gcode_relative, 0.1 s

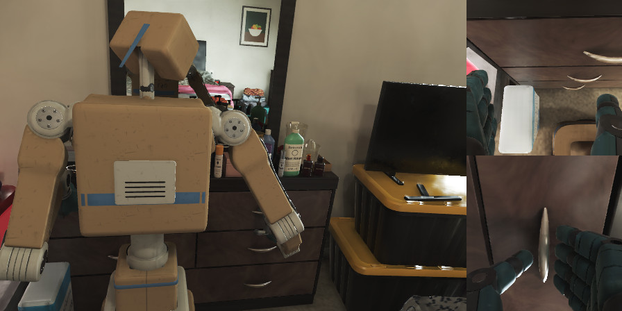R 438 -550 79, 100 -1 -2, 2 0 100, 32, tips 0 -31 180, 43 27 183, 14 27 183, -14 27 183, -43 27 183. L 349 297 160, 57 1 -82, 0 -100 -1, 156, tips 0 97 180, 43 -93 183, 14 -93 183, -14 -93 183, -43 -93 183. Camera -917 -37 868, 92 -21 -33, -20 -98 8

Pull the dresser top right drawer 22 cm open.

T1 G91 G1 X4.7 Y-0.6 Z-0.5 A0.0 B0.0 C0.0 S32.0
